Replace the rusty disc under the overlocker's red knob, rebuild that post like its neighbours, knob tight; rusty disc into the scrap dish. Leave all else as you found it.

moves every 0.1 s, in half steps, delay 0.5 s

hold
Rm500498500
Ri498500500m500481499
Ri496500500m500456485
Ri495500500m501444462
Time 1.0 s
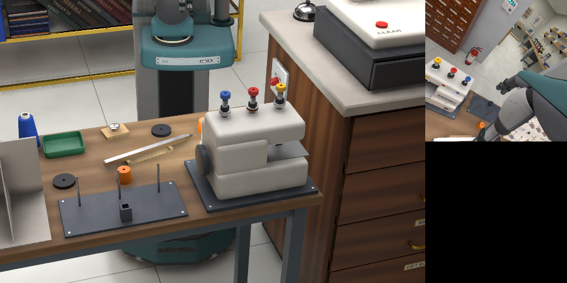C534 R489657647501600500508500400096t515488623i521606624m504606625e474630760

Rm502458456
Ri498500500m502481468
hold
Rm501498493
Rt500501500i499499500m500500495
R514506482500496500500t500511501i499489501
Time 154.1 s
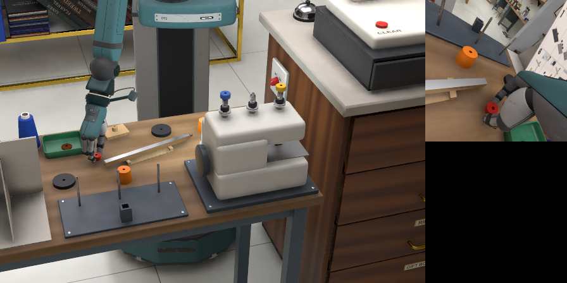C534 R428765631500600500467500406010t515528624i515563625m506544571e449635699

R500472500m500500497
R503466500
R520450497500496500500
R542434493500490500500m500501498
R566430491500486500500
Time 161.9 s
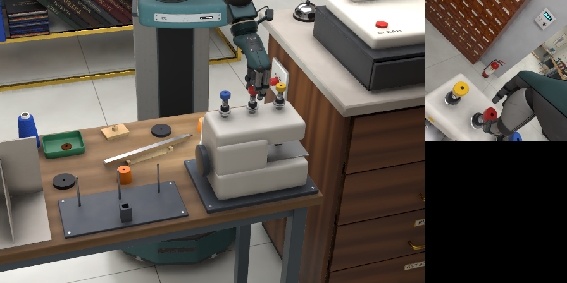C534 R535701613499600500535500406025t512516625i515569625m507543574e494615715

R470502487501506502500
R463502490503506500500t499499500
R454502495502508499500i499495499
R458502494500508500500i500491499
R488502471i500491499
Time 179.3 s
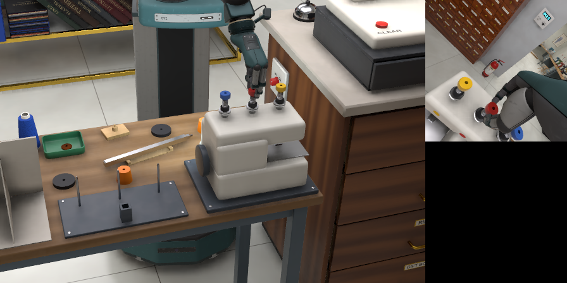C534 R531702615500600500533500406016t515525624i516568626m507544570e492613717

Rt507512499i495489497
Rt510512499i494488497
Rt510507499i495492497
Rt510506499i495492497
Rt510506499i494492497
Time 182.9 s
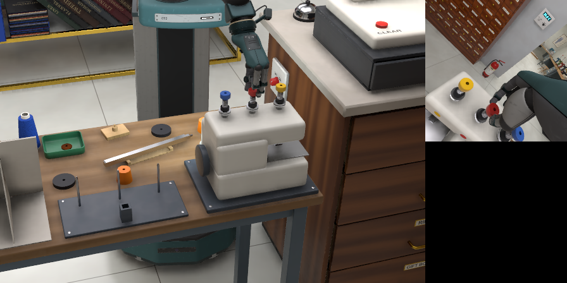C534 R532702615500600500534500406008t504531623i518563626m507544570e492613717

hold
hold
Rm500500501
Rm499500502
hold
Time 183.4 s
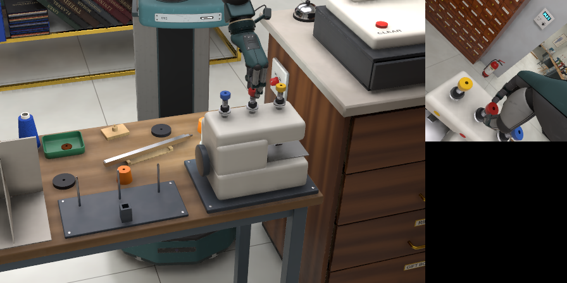C534 R531702615500600500533500406017t515525624i515569626m507544570e492613717

Rt500496500i500504499m499500502
Rt500495500i500505499m500500502
Ri500504500
hold
R500496500t500495500i500505500m500499501
R498472501t500491500i500508500
R498446504
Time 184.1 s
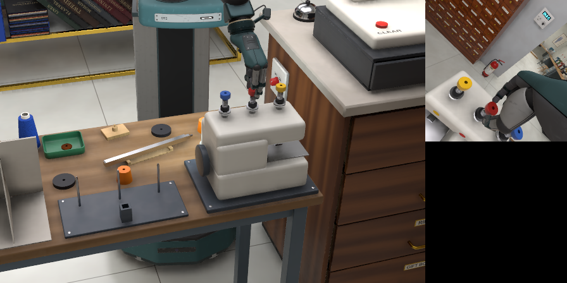C534 R531702615500600500533500406020t515523624i515571625m506544572e492613717

R495432514
R493430520
R491436524
R491446522
R495468514
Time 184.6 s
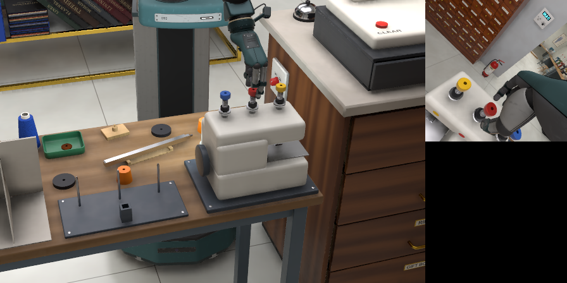C534 R531699615500600500533500406030t515516624i515578625m506544574e491612718

hold
R500500500
hold
hold
hold
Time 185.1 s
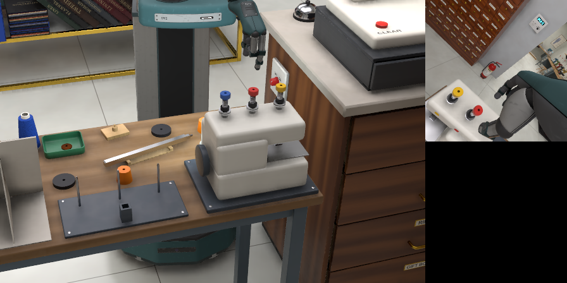C534 R529681620500600500533500406037t515511624i515582625m506543574e488605727

hold
hold
hold
hold
hold
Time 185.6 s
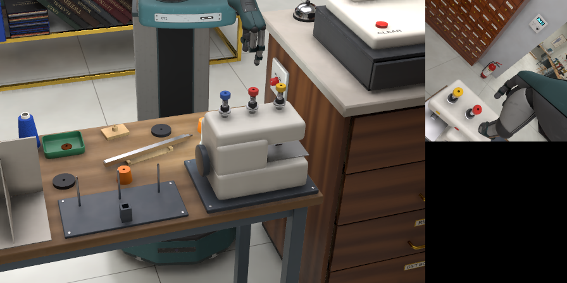C534 R529680621500600500533500406037t515511624i515582625m506543574e488605727

hold
hold
hold
hold
hold
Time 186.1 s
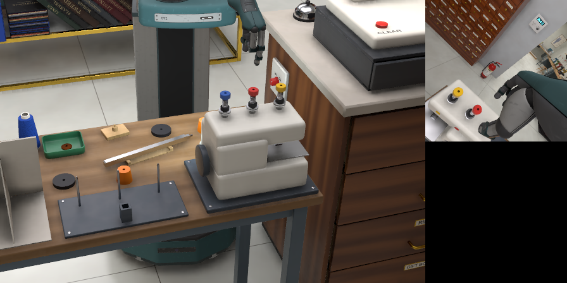C534 R529681621500600500533500406037t515511624i515582625m506543574e488605727

done
